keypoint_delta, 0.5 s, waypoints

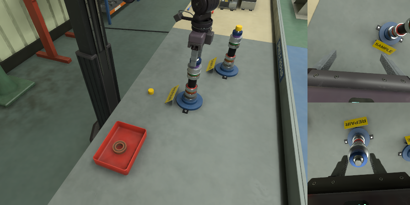R 155 432 659, 0 100 0, 44 0 90, 54. L 274 456 1054, 34 94 1, 2 0 -100, 110. Base. Camera 1477, -1 71 70, 100 1 0

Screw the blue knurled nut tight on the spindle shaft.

R500501499551499495450499506 L500500500500500500500500500 B500500500
